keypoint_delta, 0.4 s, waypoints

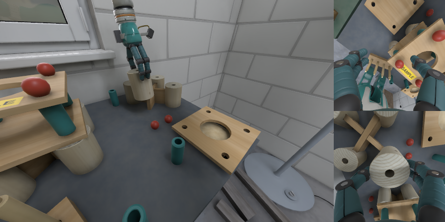R -103 117 422, 11 99 -2, 57 -8 -81, 73, tips 0 -46 145, 12 44 147, -12 45 147. L -416 6 63, 0 100 1, 15 -1 99, 96, tips 0 57 146, 12 -56 147, -12 -55 147. Base. Head -46 34. Camera 302, 0 57 82, 100 0 0

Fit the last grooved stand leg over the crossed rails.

R499508501511500486495501510t500540489i500466493m500464492 L500500500t500500500i500500500m500499500 B500500500
